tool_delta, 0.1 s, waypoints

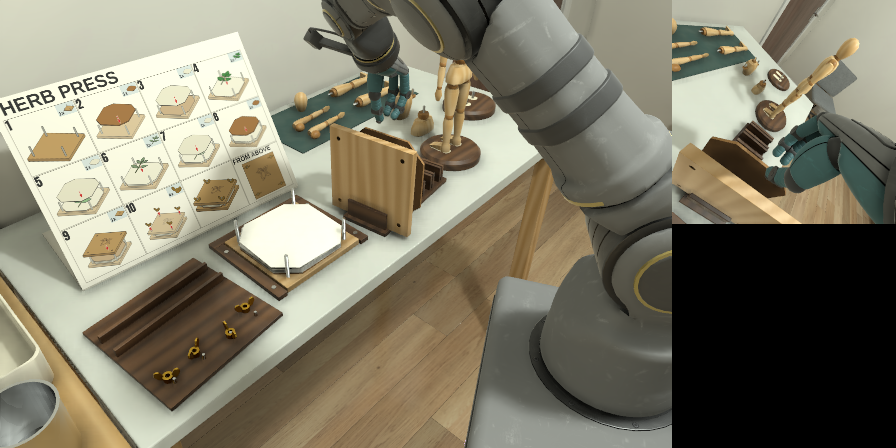R 68 387 780, -6 100 0, 67 3 74, 12, tips 13 27 104, 18 52 105, 4 52 105. Base. Camera 586, -2 61 79, 100 2 0

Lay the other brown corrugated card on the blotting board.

R502512503497495491501t500500500m500500500 B500500500
